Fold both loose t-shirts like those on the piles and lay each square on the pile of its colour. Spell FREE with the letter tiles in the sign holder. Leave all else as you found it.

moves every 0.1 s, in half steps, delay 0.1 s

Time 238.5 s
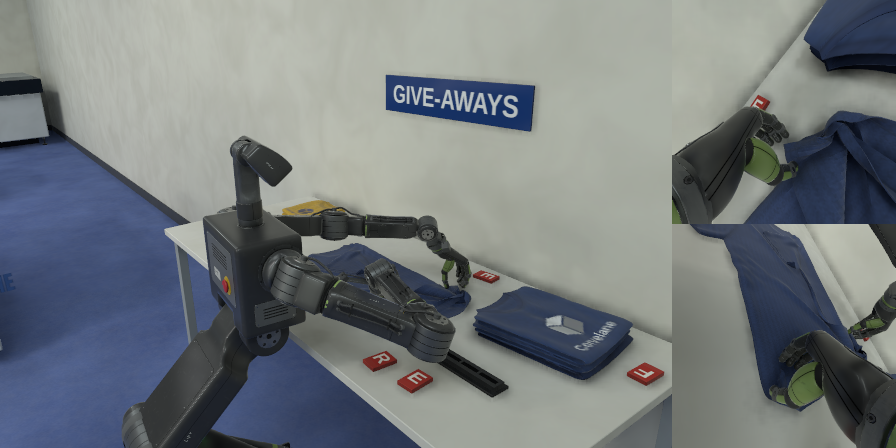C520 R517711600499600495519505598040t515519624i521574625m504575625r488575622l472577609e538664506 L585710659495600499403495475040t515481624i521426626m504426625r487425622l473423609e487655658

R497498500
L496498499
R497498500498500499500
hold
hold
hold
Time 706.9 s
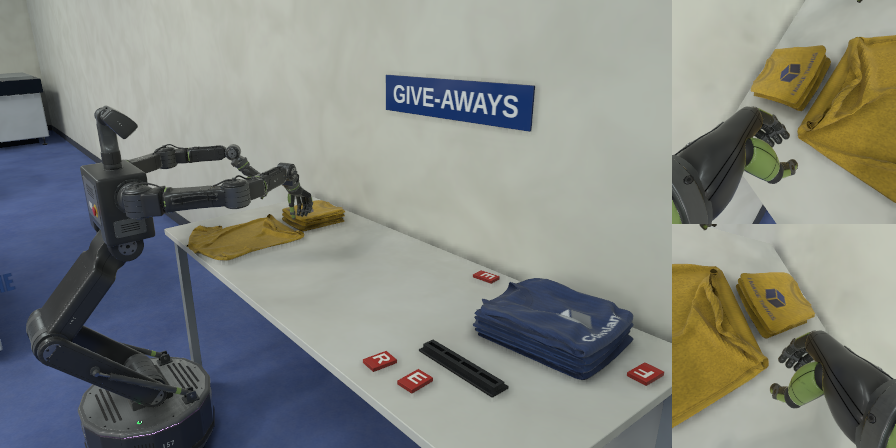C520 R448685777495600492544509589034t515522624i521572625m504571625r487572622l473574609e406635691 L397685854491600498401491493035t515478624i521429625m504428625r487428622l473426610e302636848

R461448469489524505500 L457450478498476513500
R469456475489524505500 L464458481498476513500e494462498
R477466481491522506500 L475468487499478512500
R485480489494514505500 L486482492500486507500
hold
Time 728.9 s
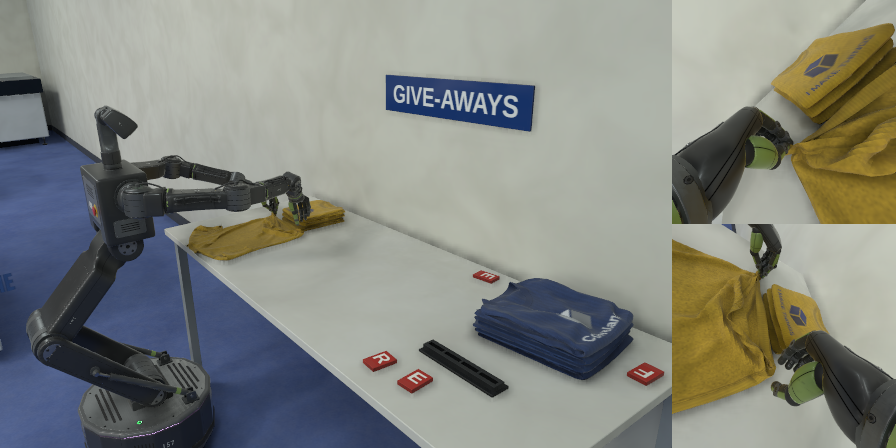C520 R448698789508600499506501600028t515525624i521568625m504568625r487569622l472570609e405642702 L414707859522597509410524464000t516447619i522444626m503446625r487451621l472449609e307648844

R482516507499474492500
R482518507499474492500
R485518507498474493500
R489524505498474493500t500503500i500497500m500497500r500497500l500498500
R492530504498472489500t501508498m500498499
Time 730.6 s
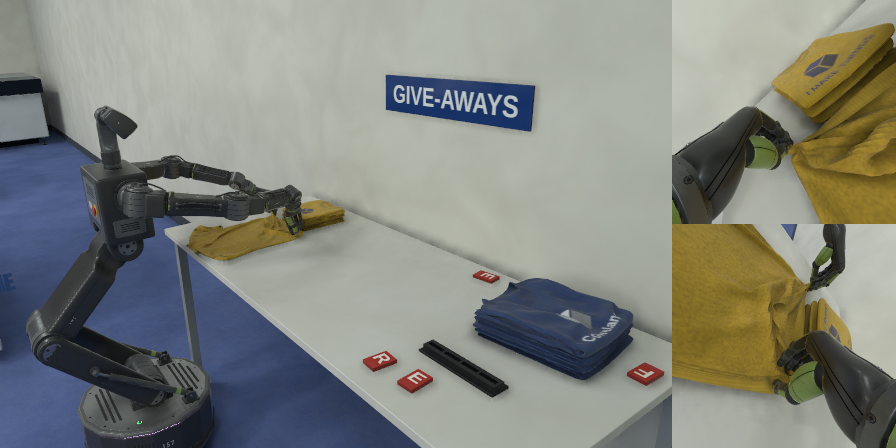C520 R444712792522598503466505594021t515529624i521564625m504565625r487566622l472568609e402652709 L414707859522597509410524464000t516447619i522444626m503446625r487451621l472449609e307648844

Rt502516495i500493498m500495498
R498500496t502522493i500490497m500494498
Rt502520492i499490497m500494498
Rt503521489i499488495m500493497r500499500l500499500
R500498497t502518491i499488496m500494498r500498500l500498500
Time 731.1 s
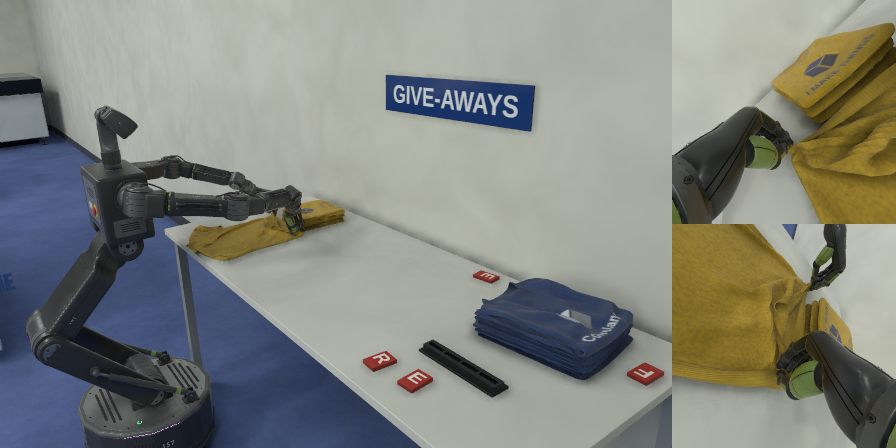C520 R444713792522598502466505594000t516545620i521559623m504559623r487560622l472562609e402652708 L414707859522597509410524464000t516447619i522444626m503446625r487451621l472449609e307648844

R500498497t503522488i500484494m501494498r500497500
R498498496l500498500
Rt504524486i499481493m501493498r500497500l500497500
Rt504524486
Rt504527484i498479492m500491497
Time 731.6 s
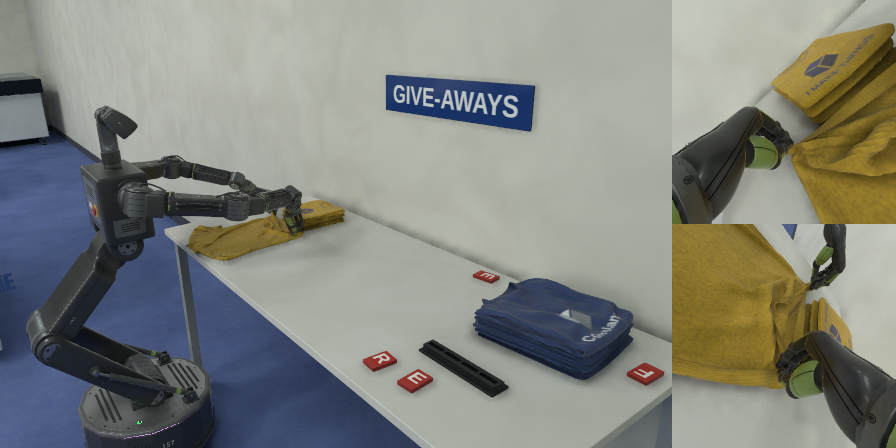C520 R444713791522598502466505594000t516547620i522559624m505556623r487557622l472559610e402652708 L414707859522597509410524464000t516447619i522444626m503446625r487451621l472449609e307648844

R500500497t505530481i499478490m500490496r500498500l501498500
R501500496t506531481i500477490r500498500
Rt507531480i501476489m501490496r500498500l500498500
hold
Rt506532479m501489495r500498500l500498500
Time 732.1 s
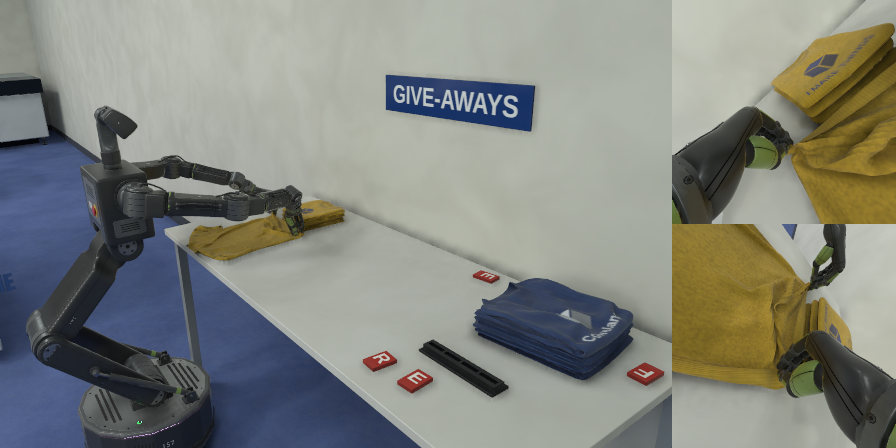C520 R445713791522598503466505594000t515547620i520558625m504555624r487554622l472555610e402652708 L414707859522597509410524464000t516447619i522444626m503446625r487451621l472449609e307648844

Ri499475489m500489495
hold
Rm500488495
Rt506533479i498475488r500499500l500499500
Ri498475488m501487494r500498500
Ri498475488l500499500
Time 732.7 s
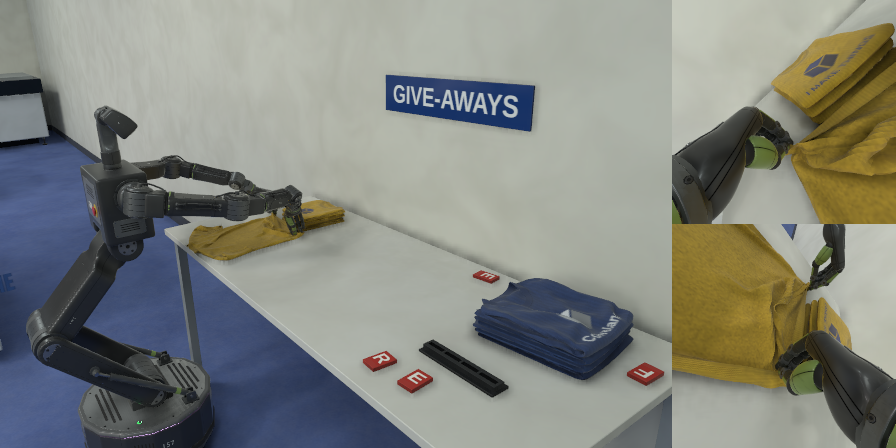C520 R445712791522598503466505594000t516552619i522557626m504556625r487552622l472553610e402652708 L414707859522597509410524464000t516447619i522444626m503446625r487451621l472449609e307648844

Rl500499500
Ri498474487
hold
R500496497499502502500 L498494499
R501490496500504503500r501499499e500488500 L497488498
R502482497503506502500e502488497 L495482496
R504474495503508502500 L494478495
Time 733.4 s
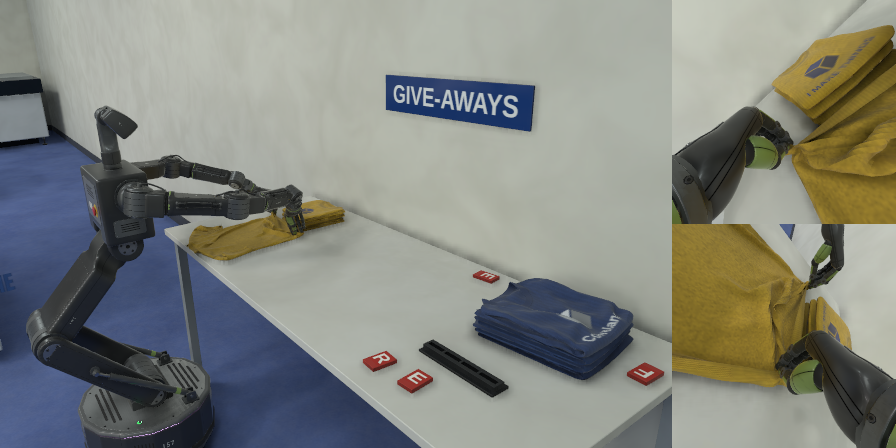C520 R445712791521598502468505595000t515552619i521557626m504556626r487550622l472552610e402651708 L414706859522597509410524464000t516447619i522444626m503446625r487451621l472449609e307647844

R504470495503508502500 L494476495
R506468495503508502500 L494476495
R506468495502506504500 L494476495
R504468495502506504500 L494474495
R502468494505508504500 L494472495
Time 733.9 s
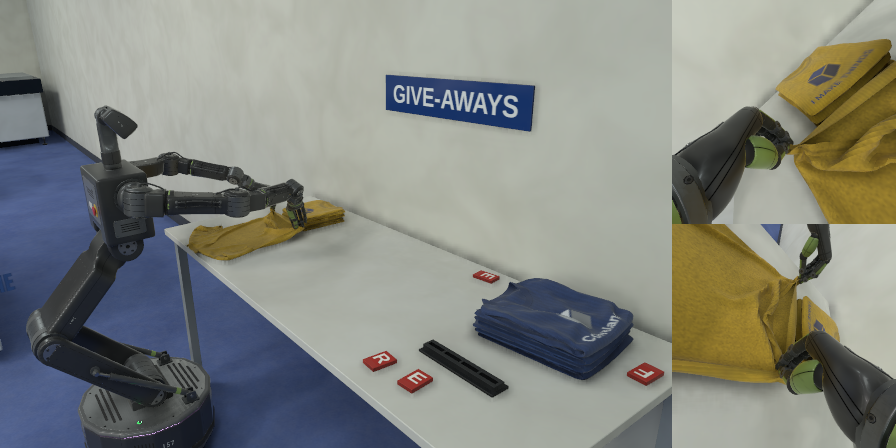C520 R447704790518598503474501597000t515552619i521557626m504556626r488550621l472552610e403648706 L413700858522597509410524464000t516447619i522444626m503446625r487451621l472449609e305644846

R500468493506510502500 L491468496
R500466490503512502500 L491466496500500503500
R498464489503512502500 L492464494
R498462489506510502500 L489462495499500502500
R495464489505510504500 L489462495499500502500
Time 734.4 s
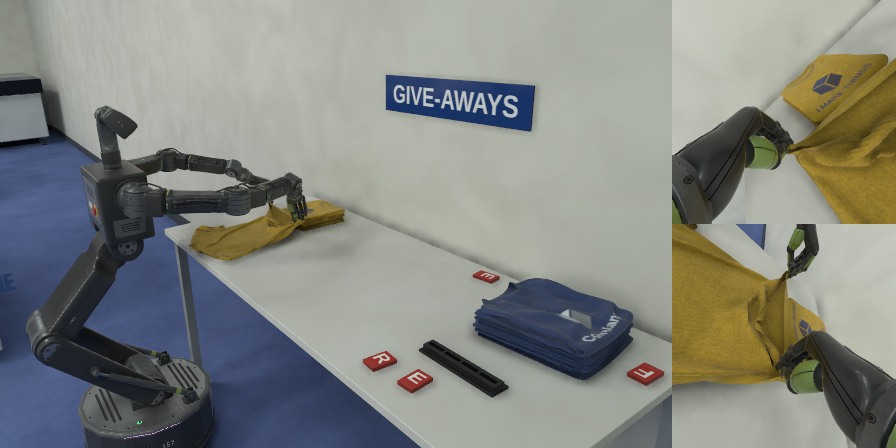C520 R447696788516599506484497599000t515553618i521556625m503556626r488550621l472552610e405645700 L411692857521597509410523464000t516447619i522444626m503446625r487451621l472449609e303640847

R495464489503512502500e504478481 L491462496499500502500e496476502
R495468489503512502500e504478481 L491466496e499478502
R497472490505510504500 L490468497499500502500e497480500
R498478493505510504500 L492476497
R496486495503508502500 L494484498500500503500
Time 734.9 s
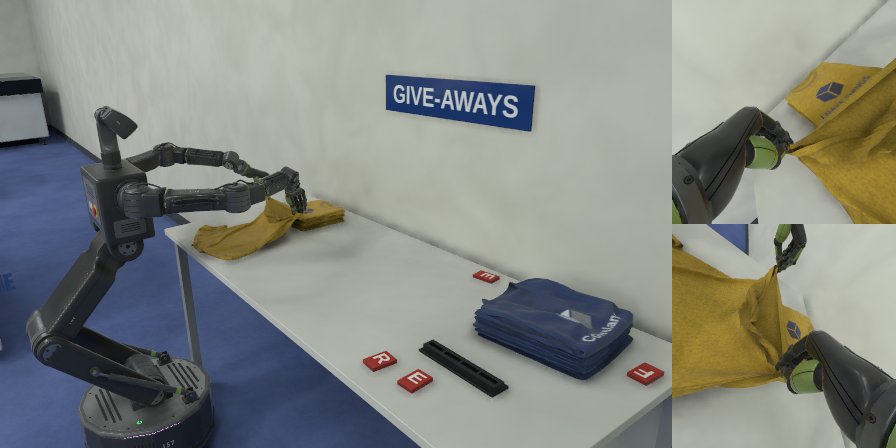C520 R447688786514599508494492600000t515554618i521556625m503556626r488550621l472552610e406640694 L409684856520598508409521463000t516447619i522444626m503446625r487451621l472449609e301635848

hold
hold
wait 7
R498496499
hold
R500496497 L497498500500504500500
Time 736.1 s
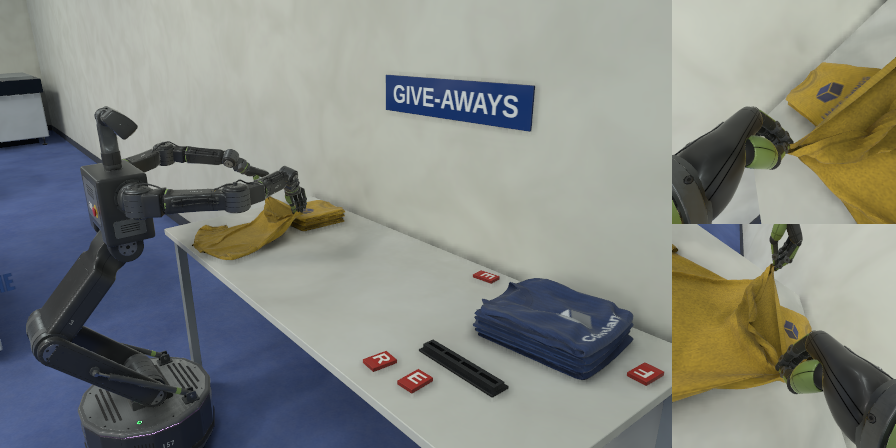C520 R446687786513599509496491600000t515554618i521556625m503556626r488550621l472552610e406640692 L409682855519598508409520464000t516447619i522444626m503446625r487451621l472449609e301633848

R502496494 L496496502499508502500
R503494492 L495496506499510502500
R502494491 L494496508499510502500t506472480
R502494491 L492498507499508502500
R500494493 L492498507500508503500
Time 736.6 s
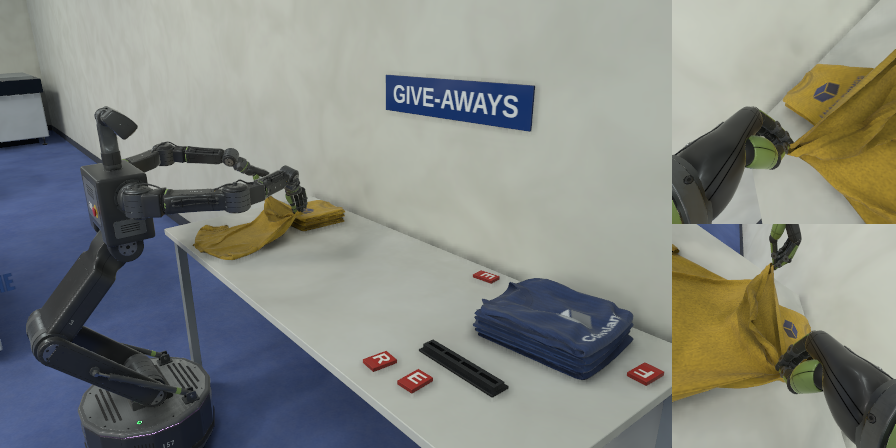C520 R447686785513599509496491600000t515554618i521556625m503556626r488550621l472552610e406640692 L409682856518598506407519470000t515447619i522444626m503447624r487451621l472449609e301634848

R501494496 L494498505500510503500
R501494496 L495496504500510500500
hold
L497498500
hold
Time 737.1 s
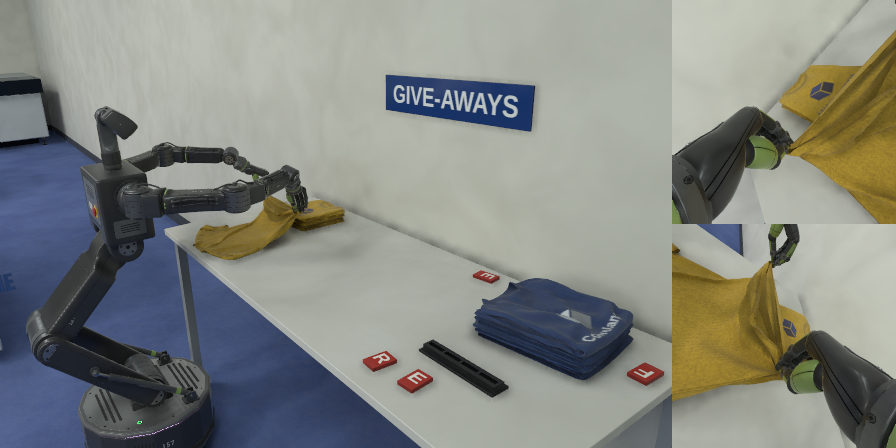C520 R448686784513599509496491600000t515554618i521556625m503556626r488550621l472552610e406640691 L408682858517598504404518477000t515447619i522444626m503447624r487451621l472449609e300635849

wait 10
R500496497 L497498500
R501496496 L496498502
R502496494 L495498504
R502496491 L494498505
R502496491 L494498505
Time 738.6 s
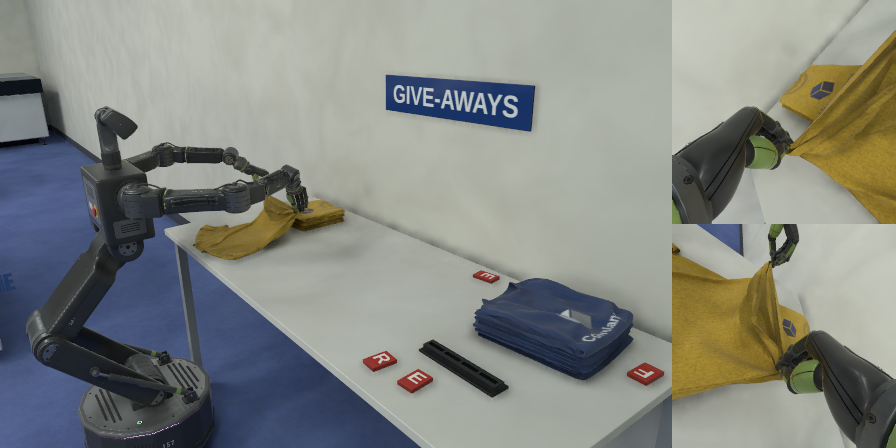C520 R448685784513599509496491600000t515554618i521556625m503556626r488550621l472552610e406640691 L407682858517598504404518477000t515447619i522444626m503447624r487451621l472449609e300635849

R502496494 L495496504
R502496494t506526482 L495496504
hold
R501496496 L496498502
hold
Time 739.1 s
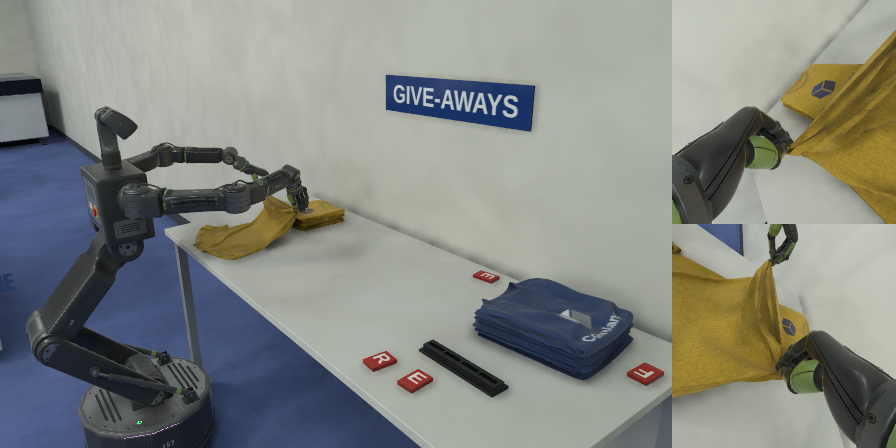C520 R449685783513599509496491600000t515554618i521556625m503557626r488550621l472552610e406640690 L407682859517598504404518477000t515447619i522444626m503447624r487451621l472449609e299635849

hold
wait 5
B503500500
B511499500
B522498500
R506504499 L503502502500500503500 B533497500
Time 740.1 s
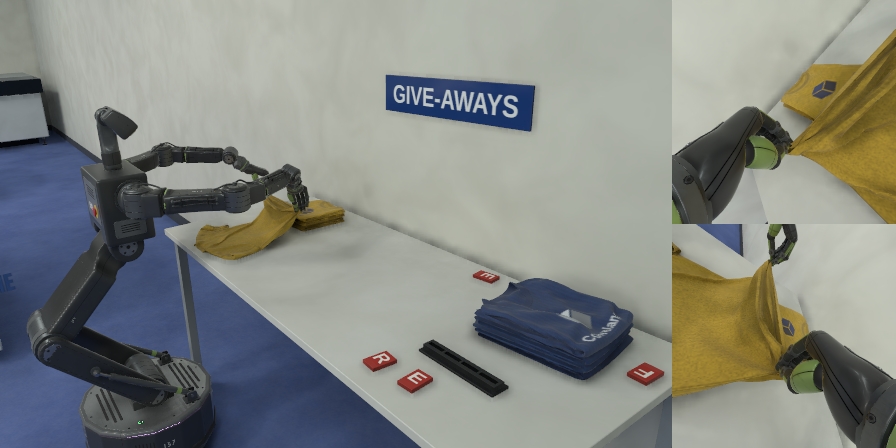C520 R450684783513599509496491600000t515554618i521556625m503557626r488550621l472552610e408640691 L408682860518598504405518477000t515447619i522444626m503447624r487451621l472449609e301635850

R507506500500502500500 B541497500
B547497500
B550497501
L494496501 B550496501
B547496500
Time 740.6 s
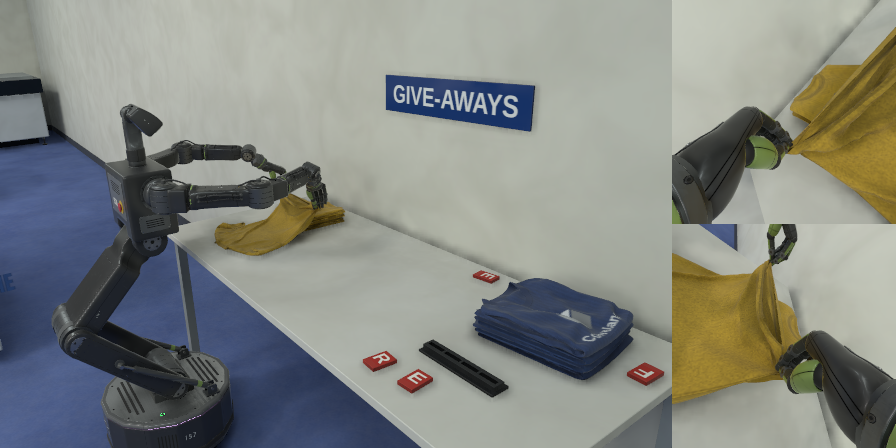C520 R470685795513599509497491600000t515554618i521556625m503557626r488550621l472552610e427640702 L428683871516599504404517476000t515447619i522444626m503447624r487451621l472449609e320635861

R498494493 B542497500
B534498500
B525498500
B514499500
hold
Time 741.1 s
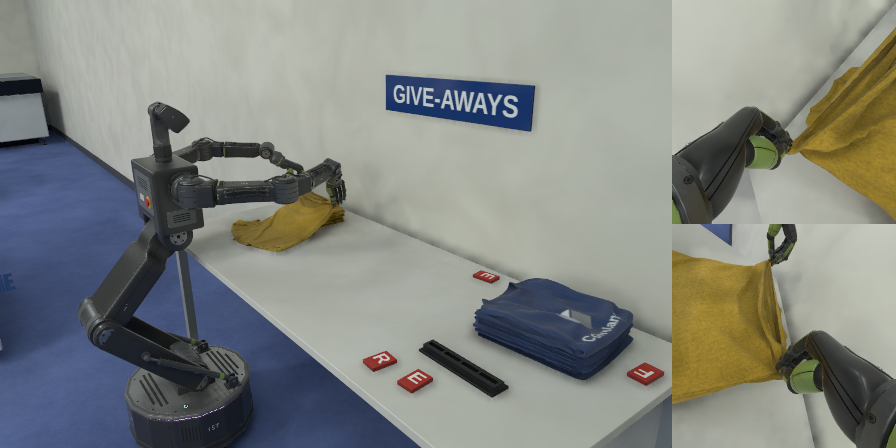C520 R488685805513599509496491600000t515554618i521556625m503557626r488550621l472552610e445639712 L446683882516599504404517476000t515447619i522444626m503447624r487451621l472449609e338635872

hold
hold
hold
hold
hold
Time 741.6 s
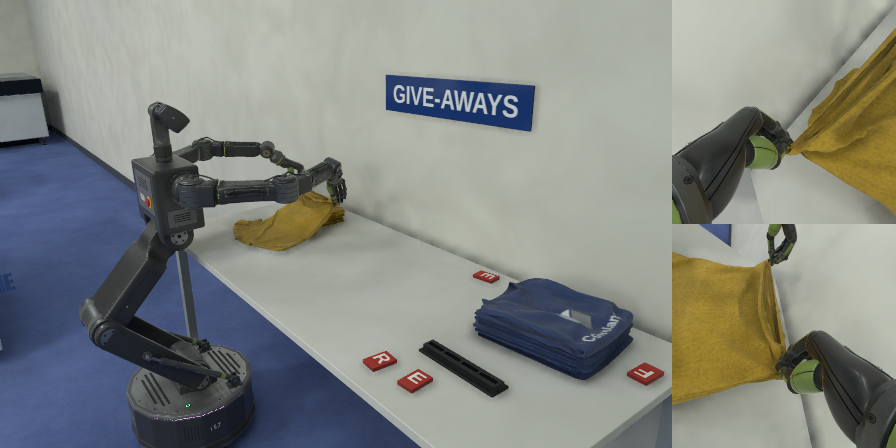C520 R488684805514599510496491600000t515554618i521556625m503557626r488550621l472552610e446639713 L446682882517598504404517476000t515447619i522444626m503447624r487451621l472449609e339635872

hold
hold
L496496499
hold
R498498499500500500500 L498498499
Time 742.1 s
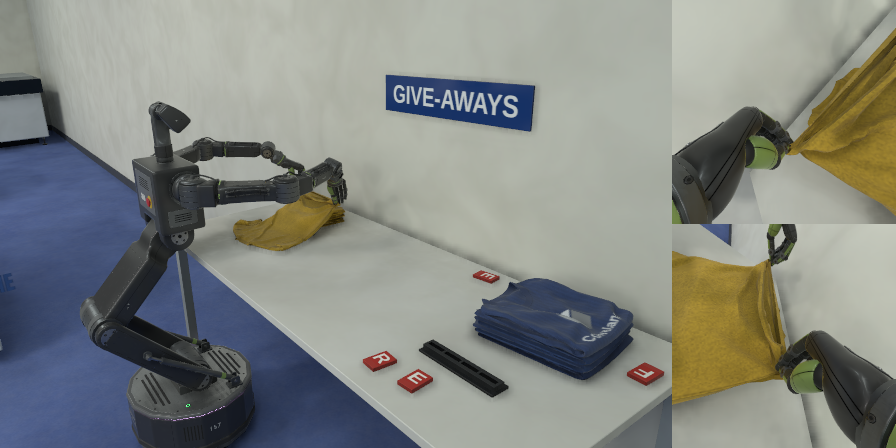C520 R489685806513599510496491600000t515554618i521556625m503557626r488550621l472552610e446640713 L446682882517599504404517476000t515447619i522444626m503447624r487451621l472449609e339635872

hold
hold
hold
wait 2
R504502501501502498500 L504502505500500497500
R508506506504504495500 L507506510502498494500
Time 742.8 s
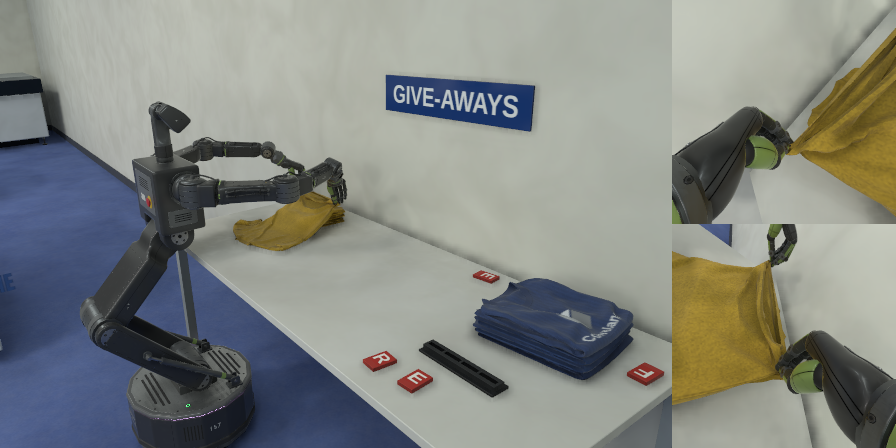C520 R488685806513599510496491599000t515554618i521556625m503557626r488550621l472552610e446640713 L446682882517598504404517476000t515447619i522444626m503447624r487451621l472449609e339635872

R513508509502506494500 L512508514503498492500
R515510511502506494500 L515508516503498492500
R516512512504506495500 L517512517503498492500
R516514512504506495500 L519514519503498492500
R517514510504506495500 L520514517502496494500
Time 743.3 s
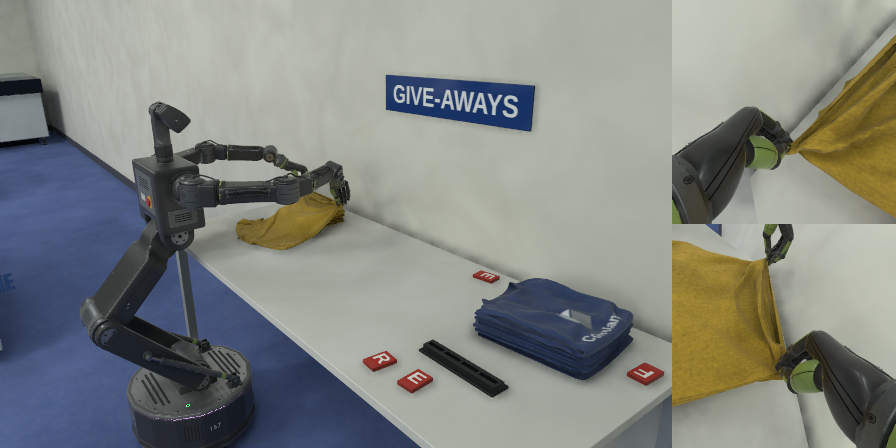C520 R492688810518598512500488599000t515554618i521556625m503557626r488550621l472552610e446641716 L451686886523597506406524475000t515447619i522444626m503447624r487451621l472449609e341638871

R517514510504506495500 L518514516502496494500
R516518512502506494500 L517518515503498492500
R517522510503506492500 L516522512503498492500
R517528510503506492500 L516526512503496492500
R517528510503506492500 L516526512503496492500
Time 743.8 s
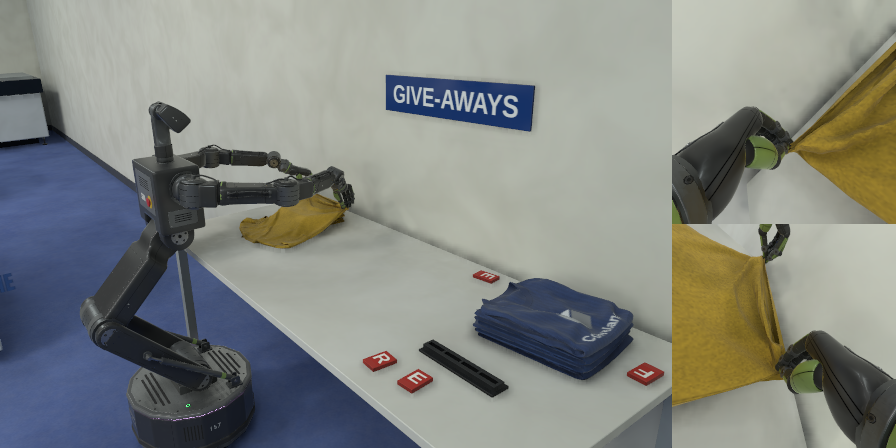C520 R497693813523596514504485599000t515554618i521556625m503557626r488550621l472552610e445645720 L457691890528596508408529473000t515447619i522444626m503447624r487451621l472449609e346643868

R514526508503506492500m501485492 L515524511502496494500
R509518504503506492500 L510518507502496494500
R504510501 L503510502
hold
Rt507525482m504486493l500499500
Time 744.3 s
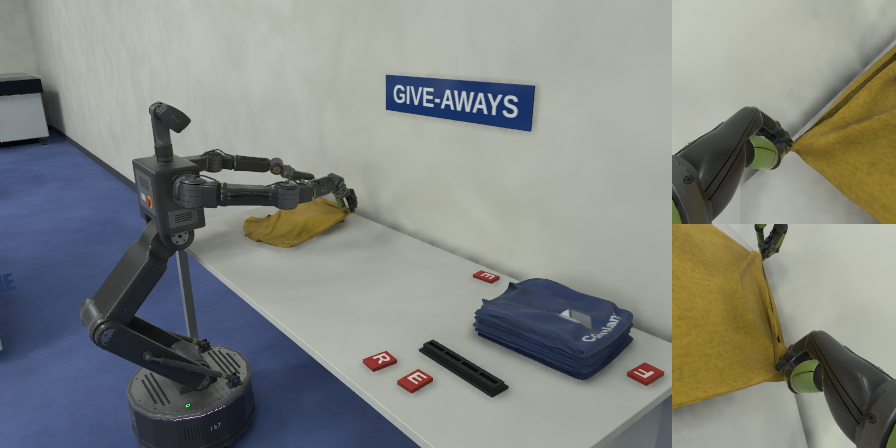C520 R500698816529595515506482598000t514555618i521555625m501556626r488550621l472552610e445648722 L460697892532594510410534472000t515447619i522444626m503447624r487451621l472449609e349648866

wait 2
R500498497500502500500
R500498497
R500500497 L497498500
R500506497 L498506499
R498512499 L500516497
R500512500 L502520497
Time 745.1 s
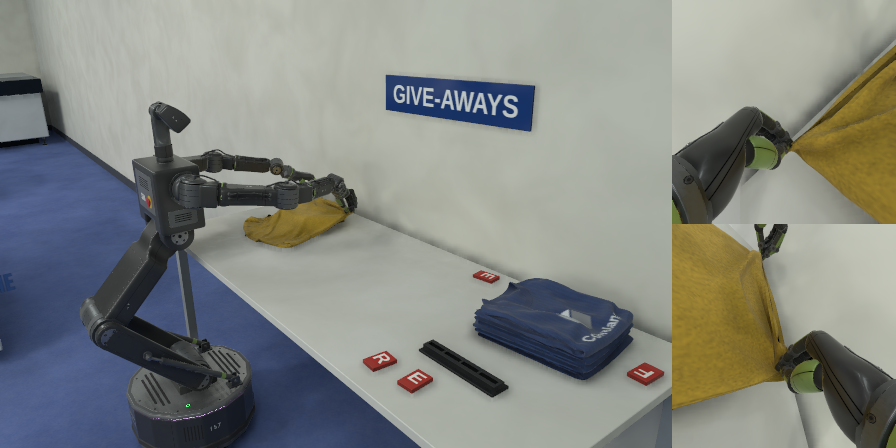C520 R500699816529595515507482598000t514555618i521555625m502556626r488550621l472551610e445649722 L460697892532594510410534472000t515447619i522444626m503447624r487451621l472449609e349648866

R500510500 L502518497t506473482i497526487
R498506499 L501510498t504481489i497520491m501507497r500498501l500498500
Lt501500500i498509496m501501499r500494501l499495501
Lt499514504i498500499m501497500r500492500l500493500
Lt499517505i497498500m501497501l500494500
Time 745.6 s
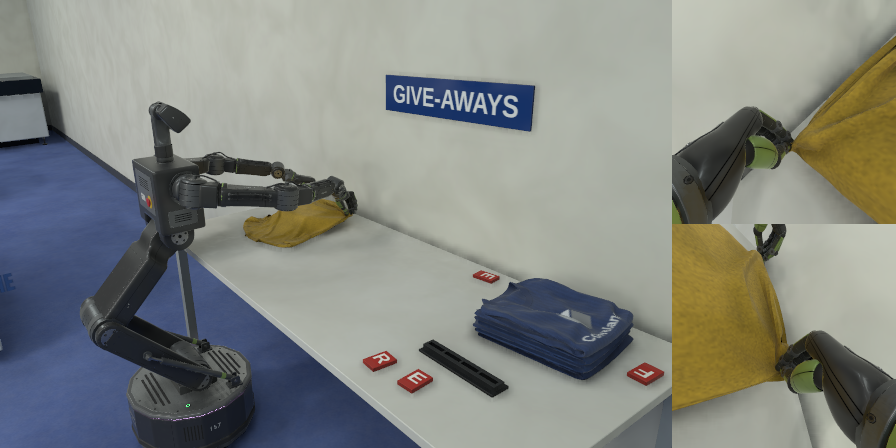C520 R500701816529595515507482598000t514555618i521555625m502556626r488550621l472551610e444650723 L461701892532594510410534471000t516448620i524445626m504446625r487448622l472447609e351650864

Lt500517505i498499500m500498501l501496500
Lt500511502i499497500m500496501r500497500l500496500
L498496496t500503500i500498500m500497500
Lr500498500l500498500
L498496499t500498500
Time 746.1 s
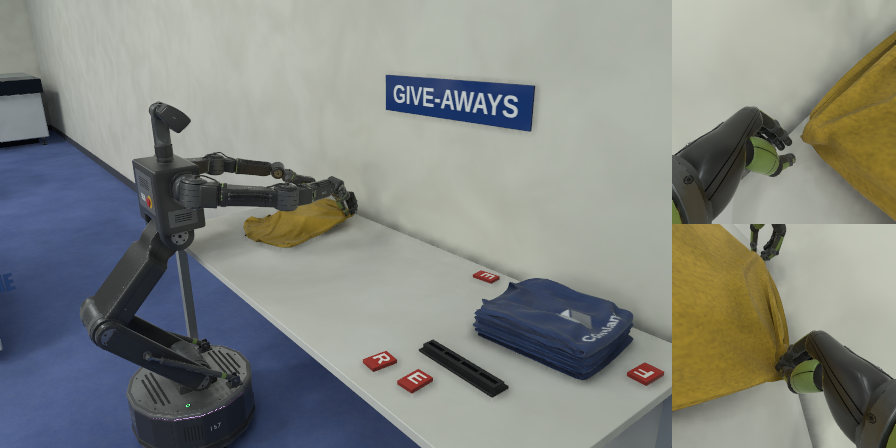C520 R500702816529595515507482598000t514555618i521555625m502556626r488550621l472551610e444650723 L461701892532594510410534472012t515468625i521441626m504441626r487441621l472439609e351650864

Lt500501500i500497500m500498500r500497500l500497500
hold
L500498497t500504500i500495500m500496500r500496500l500496500
Li500497500r500497500
L499496502t500504500i500497500m500496500r500496500l500496500
